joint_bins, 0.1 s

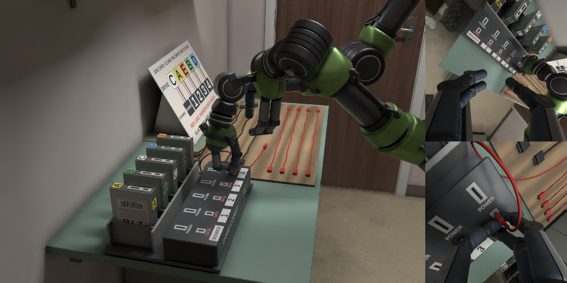R joints -25 26 64 13 -72 147, 568 12 85, -19 -25 -95, -51 -80 31, 0, tips 0 1 139, 12 14 149, -12 -12 139. L joints 22 -1 133 59 -98 130, 470 224 323, 27 -27 -92, 52 -76 38, 32, tips 0 25 146, 12 -24 146, -12 -24 147. Torso joints 785. Base. Camera 315 1092 690, 24 -87 -43, -96 -26 -2

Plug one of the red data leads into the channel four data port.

128 128 128 128 128 128 0 128 127 130 128 130 129 128 130 129 128 128 128 128 128 128 65 128 128 128 128 128 128 128 128 128 128 128 128 128
